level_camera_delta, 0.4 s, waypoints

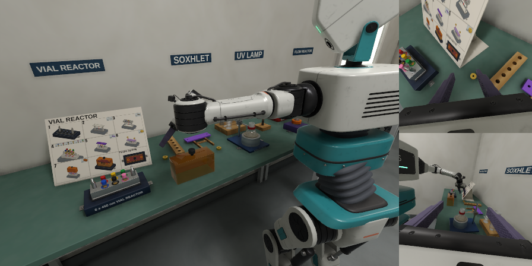R 520 247 1024, -96 7 -28, -28 -2 96, 128. L -184 386 794, -59 80 11, 19 0 98, 64. Base. Camera 1331, -2 41 91, 100 5 0

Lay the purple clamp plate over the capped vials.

R500500500500500500500 L572525624500460499500
